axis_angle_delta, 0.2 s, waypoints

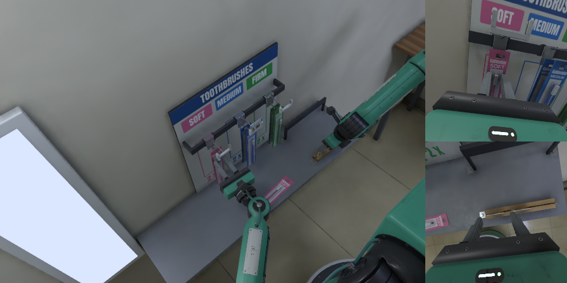R 519 -226 92, 38 -1 -92, -1 -100 0, 64. L 646 195 259, 99 -8 12, -8 -100 0, 22. Base. Camera 96 508 1217, 53 -29 -80, -61 -78 -13

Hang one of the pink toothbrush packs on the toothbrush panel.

right position: 0.5 0.2 -1.3; rotation: 0.04 0.13 0.99 0.3
left position: 0.0 0.0 0.0; gripper: 3.3
base: 0.0 0.0 0.0
